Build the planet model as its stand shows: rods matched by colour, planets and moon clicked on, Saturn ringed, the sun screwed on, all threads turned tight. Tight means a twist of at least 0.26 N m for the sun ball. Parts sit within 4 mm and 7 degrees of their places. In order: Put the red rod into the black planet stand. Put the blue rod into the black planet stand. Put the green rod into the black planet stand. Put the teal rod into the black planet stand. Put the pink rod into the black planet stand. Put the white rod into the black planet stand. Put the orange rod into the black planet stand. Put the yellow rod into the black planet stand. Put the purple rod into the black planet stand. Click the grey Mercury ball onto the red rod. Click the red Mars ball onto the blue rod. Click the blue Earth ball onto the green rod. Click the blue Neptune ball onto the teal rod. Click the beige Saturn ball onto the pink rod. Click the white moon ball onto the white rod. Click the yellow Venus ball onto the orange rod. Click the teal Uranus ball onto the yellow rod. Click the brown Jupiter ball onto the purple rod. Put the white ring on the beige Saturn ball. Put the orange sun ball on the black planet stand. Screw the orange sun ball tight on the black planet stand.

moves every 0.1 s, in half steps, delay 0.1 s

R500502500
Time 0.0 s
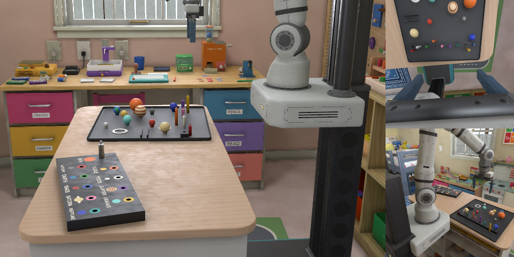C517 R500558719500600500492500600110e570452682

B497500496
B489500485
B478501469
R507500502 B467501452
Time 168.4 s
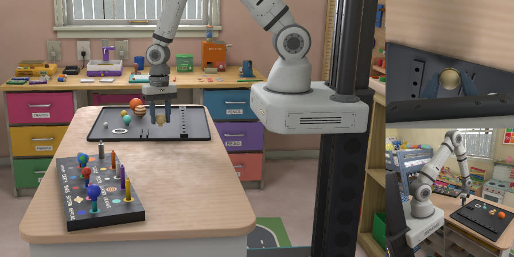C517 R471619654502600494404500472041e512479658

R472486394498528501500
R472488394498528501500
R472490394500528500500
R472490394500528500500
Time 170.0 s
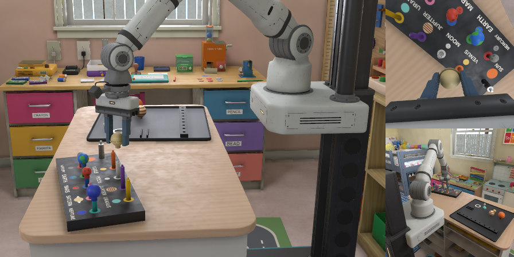C517 R447608564497600494414500550041e512498610

R471494396500528500500
R473498396500528500500
R473506397499526502500
R475516405499524502500
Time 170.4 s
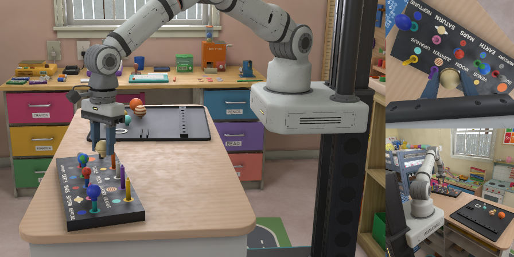C517 R441608541496600495426500567041e509514599

R479526427498518501500
R487534450498512501500
R493530473498508501500
R497522490
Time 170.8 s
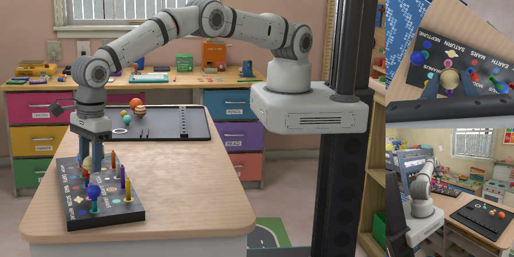C517 R438613530495600495433500574041e508533592

R499512498
hold
hold
R500502500
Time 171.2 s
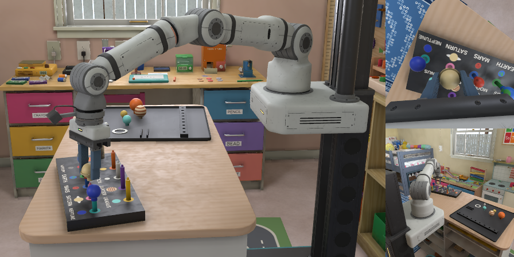C517 R438615530495600495433501575041e508534592

hold
R500504500
R500508500
R500508500
R500508500
R500510500
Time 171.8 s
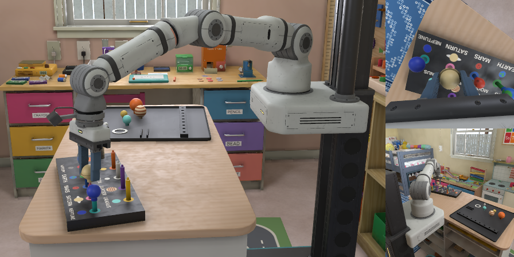C517 R438616530495600495433501575041e508535592

R500514500
R500520500
R500526500
R500536500
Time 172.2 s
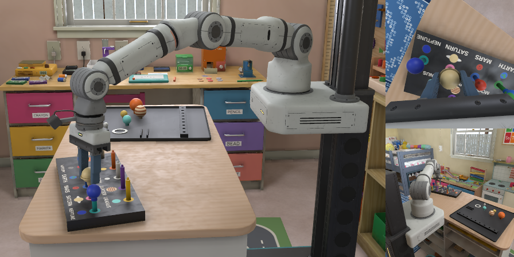C517 R438618530495600495433501575041e507537592

R500544500502500499500
R502544501
R502546501
hold
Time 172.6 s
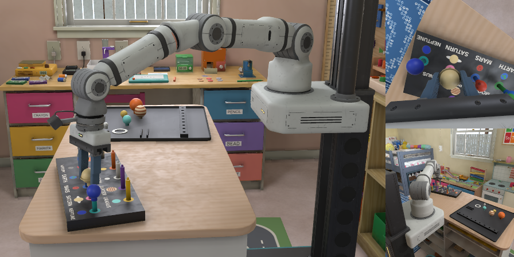C517 R437618529494600494433500575041e507538592

hold
R503524503501500498514
R503506503
R502502501
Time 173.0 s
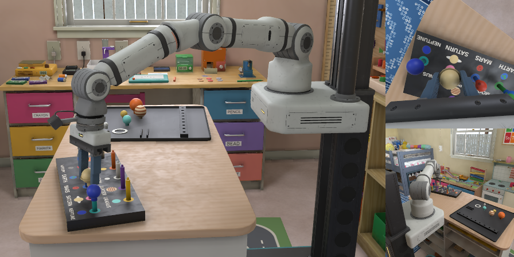C517 R438620530495600495433500575050e507536592

R500490500
hold
R500500500
R500492500
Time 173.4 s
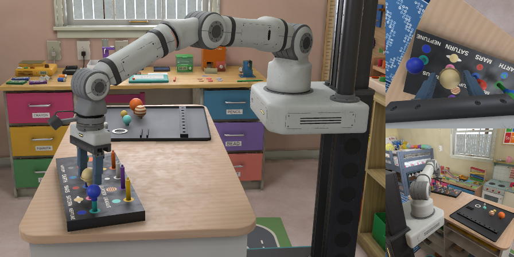C517 R438618530495600495433500575055e507536592

R500478500
R501462502
R499450511
R497452534500504500500
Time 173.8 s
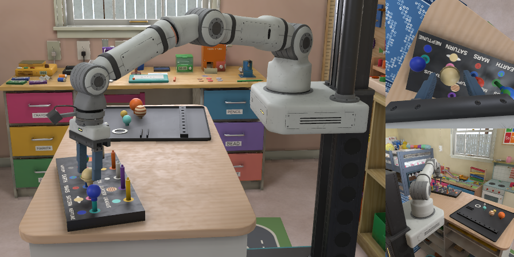C517 R437611530495600495433500575055e508530593

R494462557502506499480
R491476583502508499500
R489490600501508498500
R489500608501510498500
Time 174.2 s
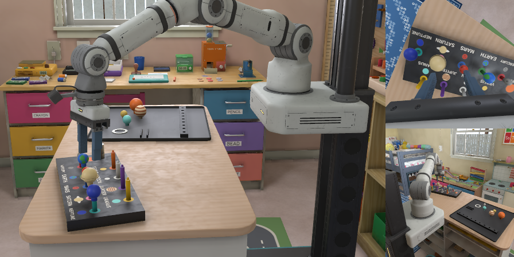C517 R436605547495600496437500578044e508514602

R489506608502510499500
R489510606500510500500
R489512608499510498500
R487514609501510498500
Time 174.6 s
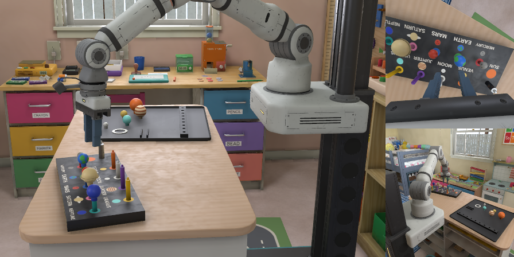C517 R434606567495600496443500582035e506503613

R489514608502510499500
R489514606502510499500
R489512608502510499500
R489514608501510498500
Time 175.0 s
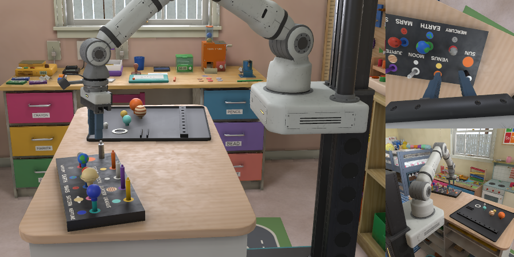C517 R432609590496600497449500586035e503498624

R489514606501510498500
R489514606502510499500
R489514606502510499500
R489512606501510498500
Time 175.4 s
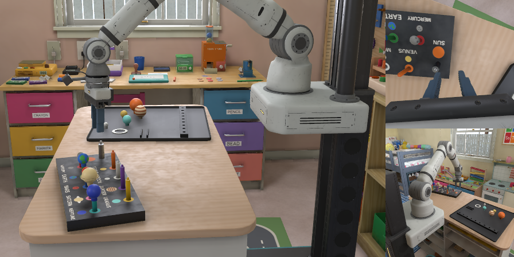C517 R429611613497600498455500590035e501496636

R489512608501510498500
R489514608502510499500
R489514608502510499500
R489514606502512499500
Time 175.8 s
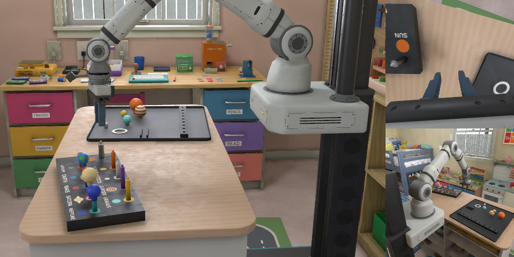C517 R427614638498600499463500593035e498496648

R487514607500510500500
R489514606499510498500
R489514608501510498500
R489516606502510499500
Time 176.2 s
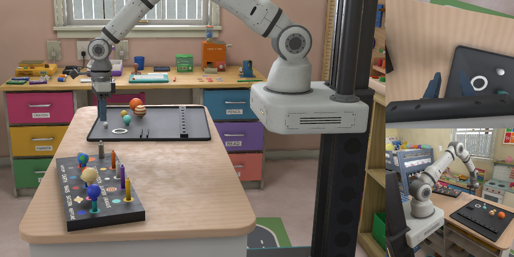C517 R425616658499600499470501595035e495498660

R488518604502510499500
R491524600502510499500
R491528591502508499500
R492532572500506500500
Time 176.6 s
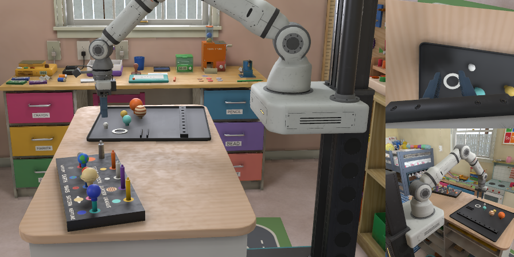C517 R423620680499600500477500597035e493504671

R493532553500506500500
R497530530
R499522513
R501512502
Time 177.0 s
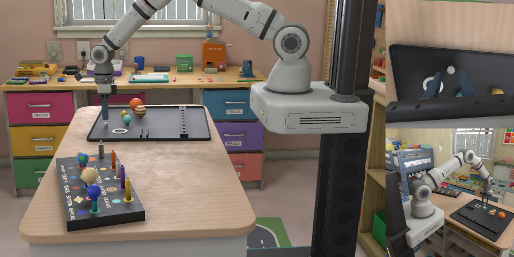C517 R422626690500600500480500598035e491509676

R500504500
R500502500
hold
R500504500
R500512500
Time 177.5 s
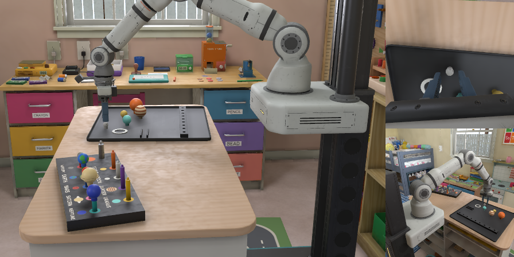C517 R421627690500600500480500598035e491509676

R500522500
R500530500500498500500
R500532500
R500524500
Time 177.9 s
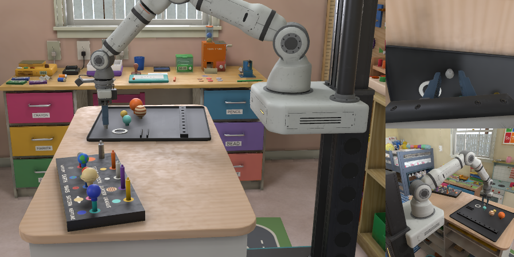C517 R421632690500600500479500598035e490513676

R502514499500500500465
R502506499500502500500
hold
hold
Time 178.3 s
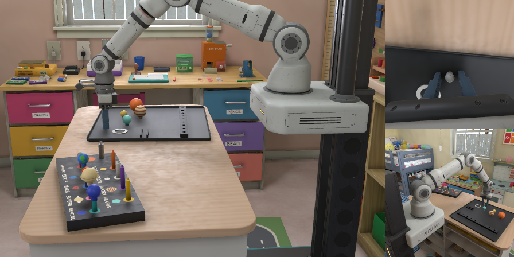C517 R422634690500600500480500598035e489514676

hold
hold
hold
hold
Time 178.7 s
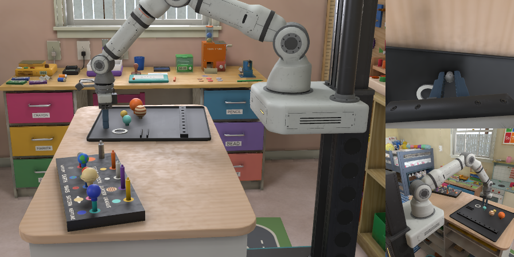C517 R421634690500600500480500598017e489514676

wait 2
R500500500
R500492500
R501480496
R505466480
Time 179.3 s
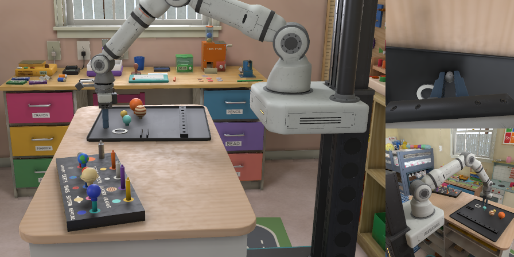C517 R421633690500600500480500598017e490512676

R510456460
R514454436
R521462414
R524472403
